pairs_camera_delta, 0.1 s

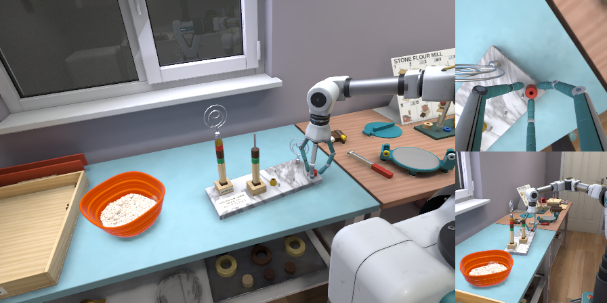R 313 75 957, 8 84 53, 57 40 -72, 35, tips 0 -24 200, 20 12 199, -21 12 200. Base. Camera 637, -8 -84 -53

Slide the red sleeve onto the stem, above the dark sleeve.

position x=+0 y=+0 z=+0 grip=-4 thumb thumb_x=+0 thumb_y=+3 thumb_z=+0 index index_x=-2 index_y=-1 index_z=+1 middle middle_x=+3 middle_y=-2 middle_z=+0 | base forward=+0 left=+0 turn_left=+0.0
